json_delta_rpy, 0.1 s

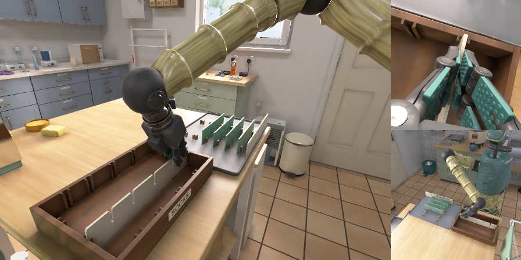R 708 -14 930, 7 -50 -86, -99 -11 -1, 4. Camera 401 371 1226, 50 -76 -41, -83 -56 3

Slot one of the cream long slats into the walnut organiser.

{"arm": {"position": {"x": 0.1, "y": -0.2, "z": -2.4}, "grip": 0.00}}
